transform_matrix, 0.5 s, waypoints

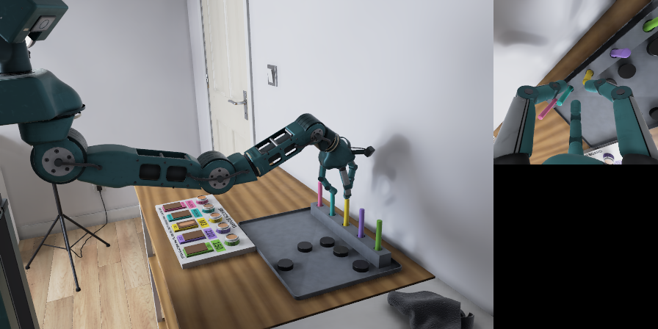R 789 20 146, 27 8 -96, -92 -27 -28, 34, tips 0 -25 153, 22 13 153, -22 13 153. Base. Camera 170 -941 618, 31 89 -32, 94 -34 -6
matrix: 0.283 -0.922 0.266 0.789 -0.959 -0.273 0.076 0.020 0.003 -0.276 -0.961 0.146; gripper: 0.034; thumb: 0.000 -0.025 0.153; index: 0.022 0.013 0.153; middle: -0.022 0.013 0.153
base: 0.000 0.000 0.000

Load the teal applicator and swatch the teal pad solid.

matrix: 0.357 -0.893 0.273 0.788 -0.934 -0.341 0.105 0.075 0.000 -0.293 -0.956 0.152; gripper: 0.035; thumb: 0.000 -0.026 0.153
